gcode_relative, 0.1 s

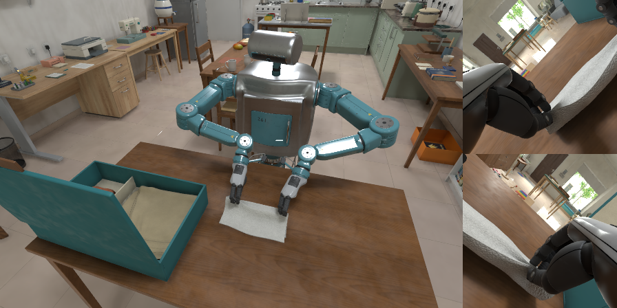R 586 -38 863, 29 0 -96, 96 0 29, 3, tips 15 40 123, 20 58 125, 4 58 125. L 589 141 862, 29 -6 -96, -94 20 -29, 1, tips 17 -43 123, 22 -59 125, 4 -58 124. Base. Camera 1229 165 1592, -75 -26 -60, -31 95 -2

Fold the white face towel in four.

T1 G91 G1 X-5.1 Y0.2 Z-4.0 A0.1 B-0.9 C0.0 S0.0
T2 G91 G1 X-5.3 Y0.0 Z-3.9 A-0.3 B-1.1 C0.0 S0.0
